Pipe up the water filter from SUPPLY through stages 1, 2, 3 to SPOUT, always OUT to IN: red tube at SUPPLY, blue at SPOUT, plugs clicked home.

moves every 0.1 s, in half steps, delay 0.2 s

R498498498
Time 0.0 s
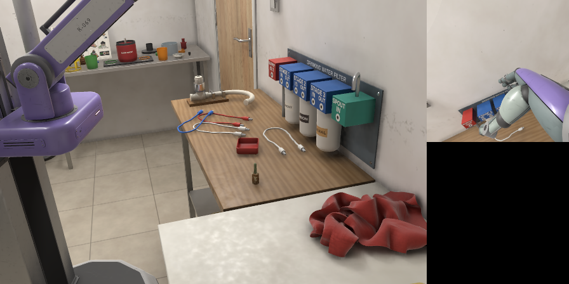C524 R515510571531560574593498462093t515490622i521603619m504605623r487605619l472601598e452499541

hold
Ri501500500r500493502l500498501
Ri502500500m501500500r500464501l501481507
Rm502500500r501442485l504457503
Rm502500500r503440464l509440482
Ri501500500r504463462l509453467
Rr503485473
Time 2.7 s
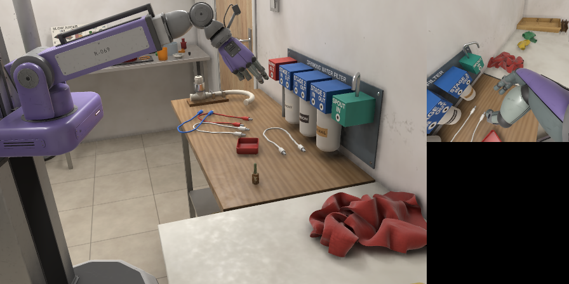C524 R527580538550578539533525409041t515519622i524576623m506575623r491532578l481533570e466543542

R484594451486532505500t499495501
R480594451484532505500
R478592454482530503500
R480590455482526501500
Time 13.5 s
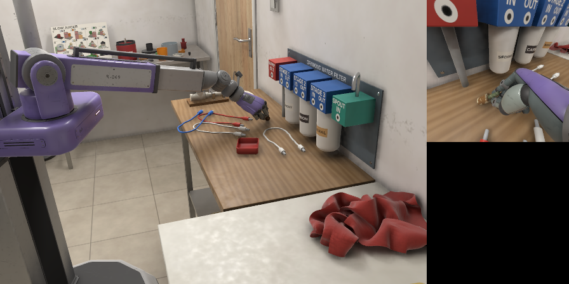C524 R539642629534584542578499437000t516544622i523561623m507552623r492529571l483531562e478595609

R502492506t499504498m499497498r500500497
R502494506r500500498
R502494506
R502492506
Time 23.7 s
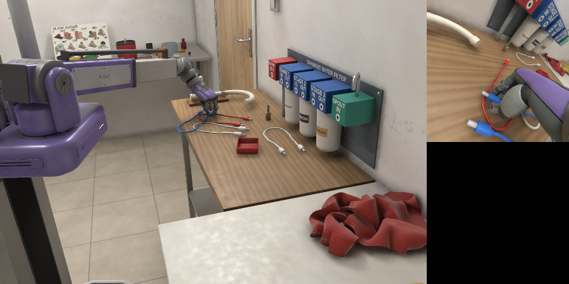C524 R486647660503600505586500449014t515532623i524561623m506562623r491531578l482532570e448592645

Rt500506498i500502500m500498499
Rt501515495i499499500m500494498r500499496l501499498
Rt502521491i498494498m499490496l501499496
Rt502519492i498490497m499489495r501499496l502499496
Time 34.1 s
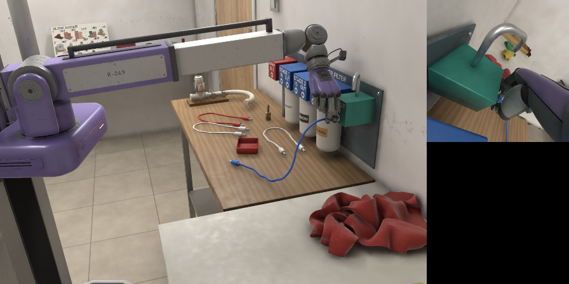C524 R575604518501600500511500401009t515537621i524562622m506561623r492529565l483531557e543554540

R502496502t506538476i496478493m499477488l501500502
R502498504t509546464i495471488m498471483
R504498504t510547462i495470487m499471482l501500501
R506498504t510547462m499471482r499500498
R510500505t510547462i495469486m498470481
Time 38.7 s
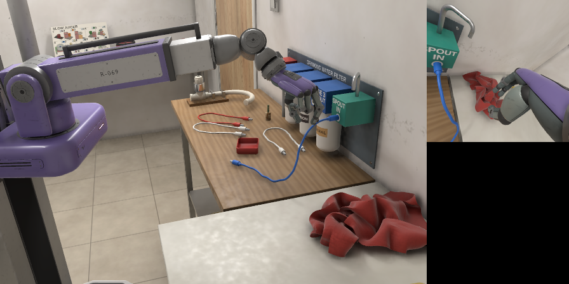C524 R550594487515599491585483450029t515525622i524570623m506570623r491531578l482532570e490552500

R449548442484452505500
R449552442487452507500
R447556444489454511500
R445558444489454513500
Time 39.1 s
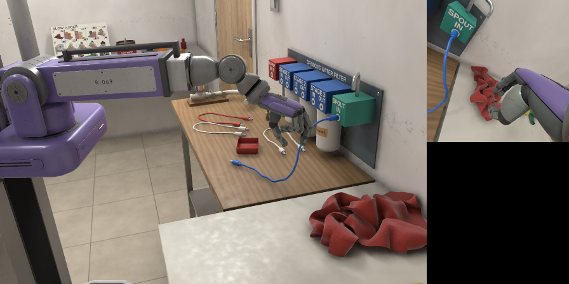C524 R540604474515598485598483486029t515525622i524570623m506570623r491531578l482532570e478561484

R445560444491454515500
R444564446495456514500
R442570447497458514500
R444566450497464512500
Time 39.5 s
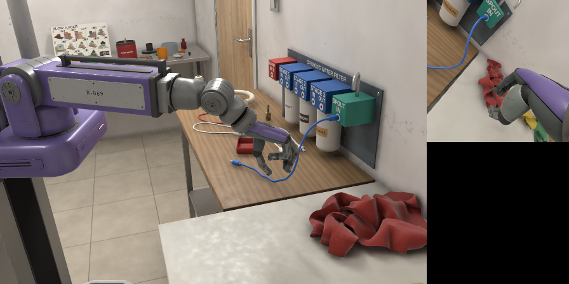C524 R528617462511598483598492521029t515525622i524570623m506570623r491531578l482532570e471569468

R450558456499470508500
R459546467498478506500
R472532478498486504500
R483518487500492502500
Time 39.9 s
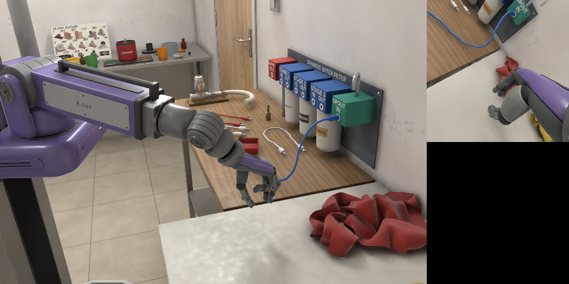C524 R516631453509598485590499544029t515525622i524570623m506570623r491531578l482532570e467578456

hold
hold
hold
hold
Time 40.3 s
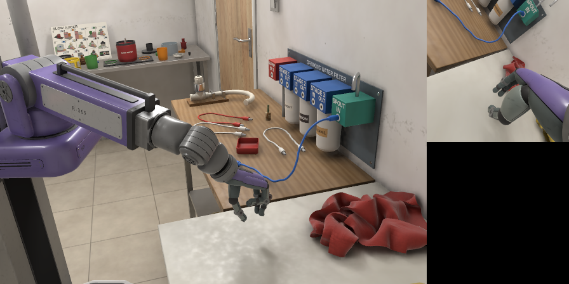C524 R513635450509599485587500549029t515525622i524570623m506570623r491531578l482532570e465580453

hold
R500500502
hold
R500500500
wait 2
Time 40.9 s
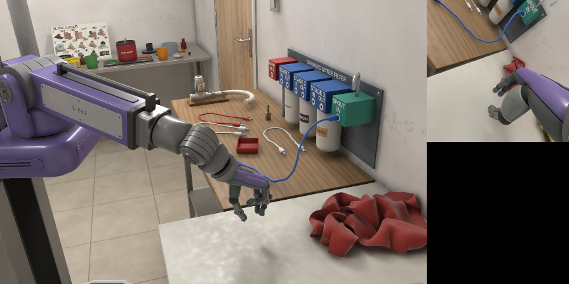C524 R514635451508599485587500549029t515525622i524570623m506570623r491531578l482532570e466580454

hold
B499505500
B498515500
B497526500
B496536500
B494545500
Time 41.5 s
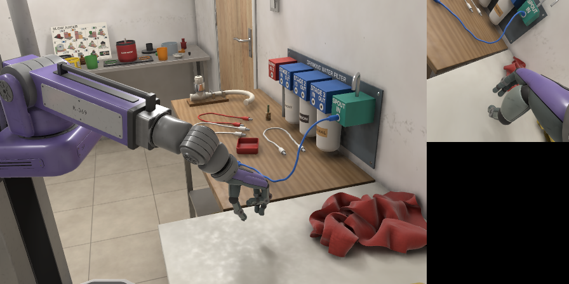C524 R513635453508599485587500549029t515525622i524570623m506570623r491531578l482532570e466580456

B493552500
B492559500
B492564500
B491566500
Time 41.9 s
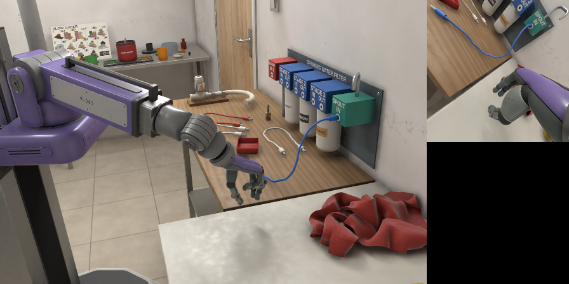C524 R512635471508599485587500549029t515525622i524570623m506570623r491531578l482532570e464580475

B491568500
B491567500
B492564500
B492561500
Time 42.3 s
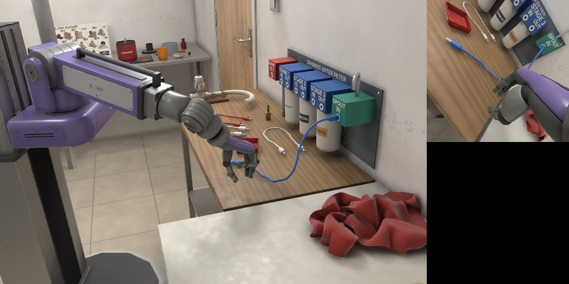C524 R510635504508599485587500549029t515525622i524570623m506570623r491531578l482532570e462580510

B493555500
B494547500
B495539500
B496529500
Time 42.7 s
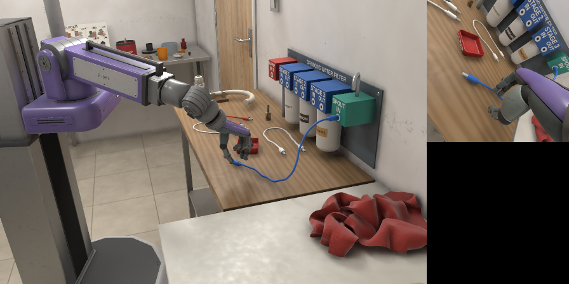C524 R509635527508599485587500549029t515525622i524570623m506570623r491531578l482532570e461580529

B497519500
B499508500
hold
hold
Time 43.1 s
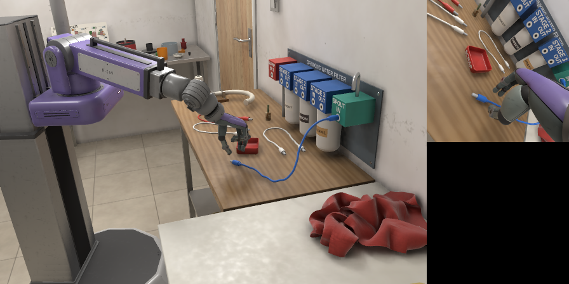C524 R508635540508599485587500549029t515525622i524570623m506570623r491531578l482532570e460580543

hold
hold
R504512500510494505500
R508526499519488511500
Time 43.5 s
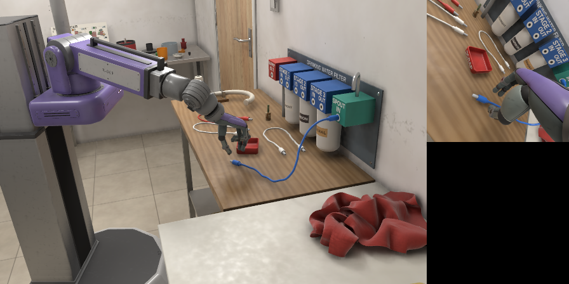C524 R508635540508599485587500549029t515525622i524570623m506570623r491531578l482532570e460580543

R510540497517490511500
R506546500
R502538500504498502500
R498528500
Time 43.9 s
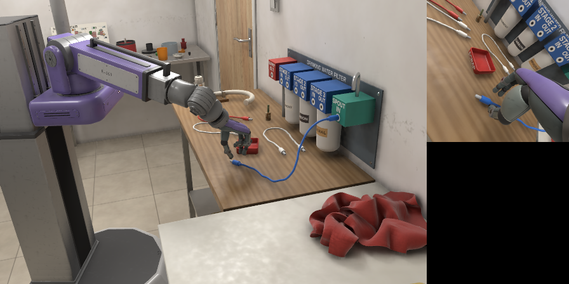C524 R509641540503600495584500554029t515525622i524570623m506570623r491531578l482532570e466586537

R498516500500500500500
R498508500
hold
hold
